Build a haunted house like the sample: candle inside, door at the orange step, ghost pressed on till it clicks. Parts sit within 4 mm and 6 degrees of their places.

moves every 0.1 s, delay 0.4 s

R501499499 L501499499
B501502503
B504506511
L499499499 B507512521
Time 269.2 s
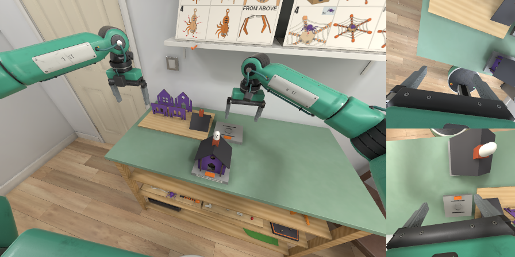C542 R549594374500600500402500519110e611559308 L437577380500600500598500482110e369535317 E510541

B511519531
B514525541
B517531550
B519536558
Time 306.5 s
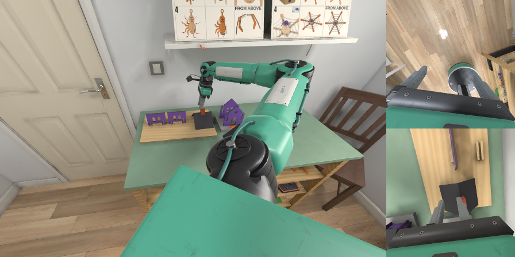C541 R506617434484599498488500599030e578548369 L336577214500600500544500590110e378535132 E436541

R467507501501500496500
R480504500501500497500
R491501499
hold
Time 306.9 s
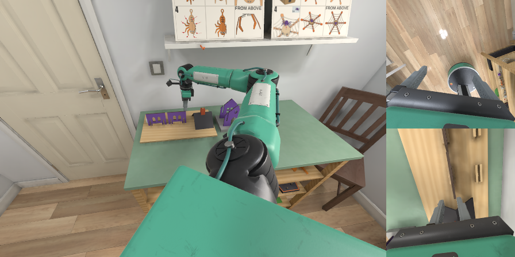C541 R482622437496600499488501599030e556561382 L336577214501600500544500590110e378535131 E436541

hold
hold
R500508499
R500517499
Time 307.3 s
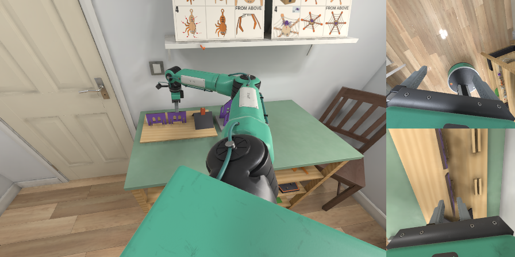C541 R474625437500600500488500599030e550564384 L336577214501600500544500590110e379535131 E436541

R500525499
R500529499
R501525498e494503502
R501515499
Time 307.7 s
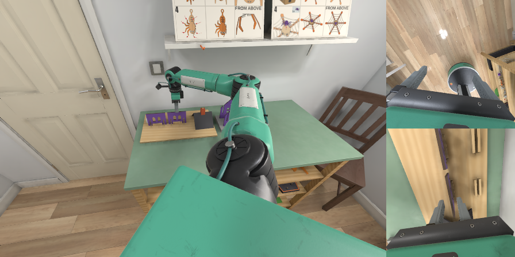C541 R474627437500600500488500599030e550565384 L336577214501600500544500590110e378535132 E436541

R501505499
R501501498
hold
R500498499500500500470
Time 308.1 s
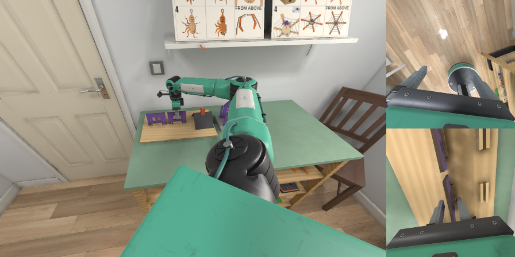C542 R474639437500600500488500599030e548566384 L336577214501600500544500590110e379535131 E436541

hold
hold
hold
R501499498
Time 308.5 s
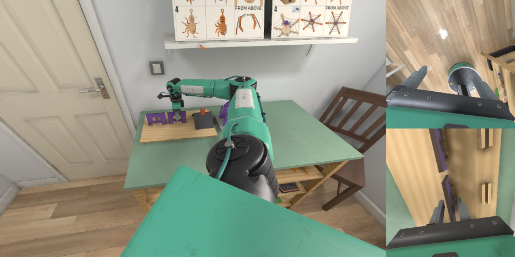C541 R474640437500600500488500599030e548566384 L336577214500600500544500590110e378535131 E436541

hold
hold
R501491499
R501482498
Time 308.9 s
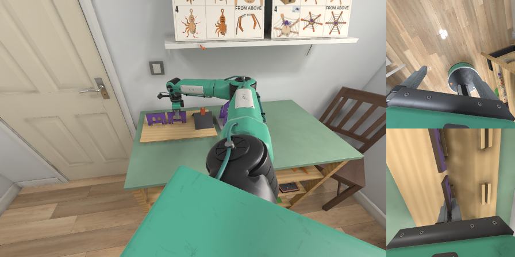C541 R474640437500600500488500599006e548566384 L336577214501600500544500590110e379535131 E436541

R503479496500502500500
R506481492500505500500
R512482486499510500500
R517483483499514500500
